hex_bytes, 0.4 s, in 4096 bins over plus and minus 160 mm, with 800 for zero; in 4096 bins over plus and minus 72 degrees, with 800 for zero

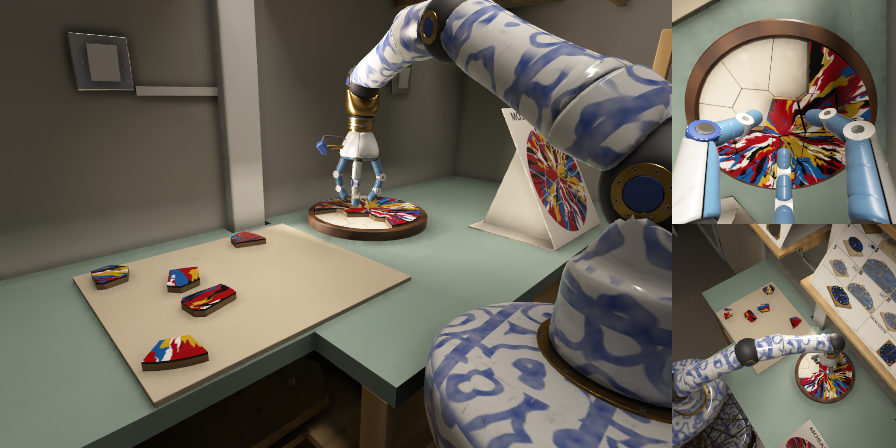R 52 231 887, -3 100 -1, 14 1 99, 56, tips 0 -36 146, 31 18 147, -31 18 146. Base. Camera 294, 0 32 95, 100 -1 0

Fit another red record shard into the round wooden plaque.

9814457548017FA8978FC8007ED80081580D8007EE80C800800800800
